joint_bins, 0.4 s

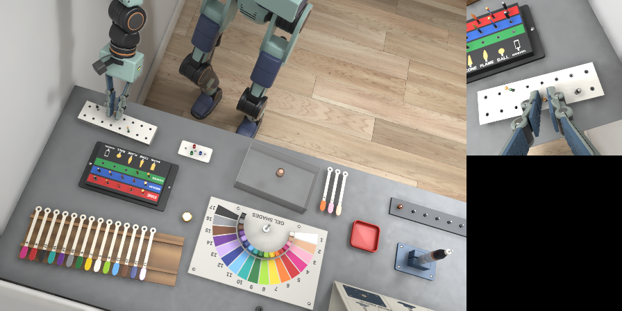R joints 39 47 23 116 -8 -4 -31, 571 -109 46, 48 10 -87, 22 -98 1, 13. Torso joints 396. Base. Camera 942 356 1161, -37 -10 -92, -53 84 11

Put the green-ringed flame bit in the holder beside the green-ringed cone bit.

128 128 128 128 128 128 128 0 128 128 128 128
